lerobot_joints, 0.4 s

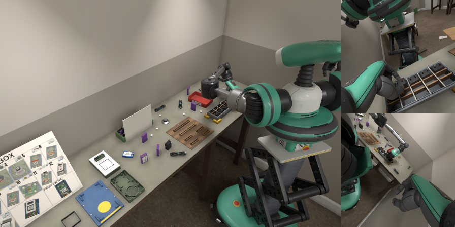R joints 135 122 -71 138 -49 101 166, 211 -331 322, 1 0 -100, 71 71 0, 3, tips 15 34 124, 16 60 125, 6 43 74, -10 40 66, -22 39 60. L joints 87 25 -87 70 117 -106 -97, 448 102 68, -16 18 -97, 86 50 -5, 7, tips 16 -31 124, 15 -61 125, 7 -46 63, -10 -43 56, -22 -42 51. Torso joints 221. Base. Camera -658 815 964, 76 -21 -62, -27 -96 0
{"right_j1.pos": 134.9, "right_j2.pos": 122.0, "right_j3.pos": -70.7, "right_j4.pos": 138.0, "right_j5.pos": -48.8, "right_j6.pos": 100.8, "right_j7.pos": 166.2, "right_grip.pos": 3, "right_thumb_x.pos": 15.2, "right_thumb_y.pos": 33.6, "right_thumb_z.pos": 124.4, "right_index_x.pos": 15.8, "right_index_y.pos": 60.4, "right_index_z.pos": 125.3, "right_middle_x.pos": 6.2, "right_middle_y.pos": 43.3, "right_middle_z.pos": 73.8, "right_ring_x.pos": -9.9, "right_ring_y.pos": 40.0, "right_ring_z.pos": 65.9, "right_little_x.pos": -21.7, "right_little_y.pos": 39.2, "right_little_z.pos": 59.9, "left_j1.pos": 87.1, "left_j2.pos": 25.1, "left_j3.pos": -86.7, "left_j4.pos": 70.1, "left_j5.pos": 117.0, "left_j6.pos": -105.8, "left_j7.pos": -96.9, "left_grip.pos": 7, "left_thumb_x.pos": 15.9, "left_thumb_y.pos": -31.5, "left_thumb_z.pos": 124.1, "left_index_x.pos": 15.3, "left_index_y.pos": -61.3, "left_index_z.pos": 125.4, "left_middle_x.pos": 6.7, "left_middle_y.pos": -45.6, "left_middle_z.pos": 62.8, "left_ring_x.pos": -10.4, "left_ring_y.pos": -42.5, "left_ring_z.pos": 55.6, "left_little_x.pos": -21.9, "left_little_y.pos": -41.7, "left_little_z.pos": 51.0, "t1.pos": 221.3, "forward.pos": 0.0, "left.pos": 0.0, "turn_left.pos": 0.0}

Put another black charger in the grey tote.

{"right_j1.pos": 134.9, "right_j2.pos": 122.0, "right_j3.pos": -70.7, "right_j4.pos": 138.0, "right_j5.pos": -48.8, "right_j6.pos": 100.8, "right_j7.pos": 166.2, "right_grip.pos": 3, "right_thumb_x.pos": 15.0, "right_thumb_y.pos": 34.2, "right_thumb_z.pos": 124.5, "right_index_x.pos": 15.7, "right_index_y.pos": 60.4, "right_index_z.pos": 125.3, "right_middle_x.pos": 6.6, "right_middle_y.pos": 43.0, "right_middle_z.pos": 73.7, "right_ring_x.pos": -10.0, "right_ring_y.pos": 39.9, "right_ring_z.pos": 66.1, "right_little_x.pos": -21.5, "right_little_y.pos": 39.3, "right_little_z.pos": 60.0, "left_j1.pos": 86.1, "left_j2.pos": 24.9, "left_j3.pos": -86.9, "left_j4.pos": 69.6, "left_j5.pos": 116.2, "left_j6.pos": -105.1, "left_j7.pos": -97.6, "left_grip.pos": 0, "left_thumb_x.pos": 16.9, "left_thumb_y.pos": -47.7, "left_thumb_z.pos": 119.0, "left_index_x.pos": 17.9, "left_index_y.pos": -44.4, "left_index_z.pos": 119.4, "left_middle_x.pos": 6.6, "left_middle_y.pos": -44.8, "left_middle_z.pos": 63.5, "left_ring_x.pos": -10.6, "left_ring_y.pos": -42.8, "left_ring_z.pos": 55.3, "left_little_x.pos": -21.3, "left_little_y.pos": -41.3, "left_little_z.pos": 51.5, "t1.pos": 221.3, "forward.pos": 0.0, "left.pos": -0.1, "turn_left.pos": 0.0}
